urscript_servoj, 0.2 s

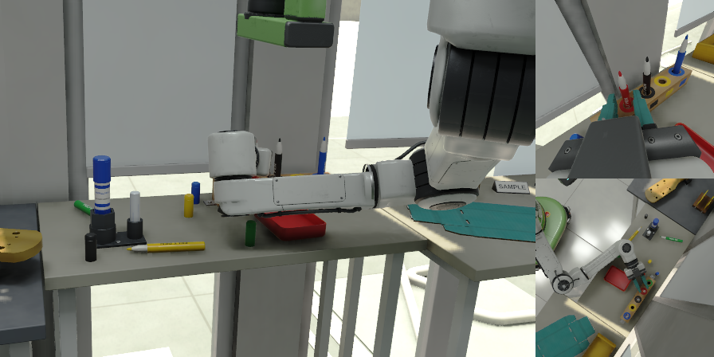R joints 47 61 -106 106 -11 -100 100, 930 -62 80, 74 -58 -34, -61 -79 0, 30. Torso joints 321. Camera -99 500 420, 83 -48 -30, -48 -87 7
servoj([0.8230, 1.0621, -1.8578, 1.8482, -0.1957, -1.7407, 1.7449])
rq_move(173)
set_torso([0.321])

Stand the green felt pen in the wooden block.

servoj([0.7847, 1.0577, -1.8227, 1.9090, -0.1240, -1.7903, 1.6767])
rq_move(187)
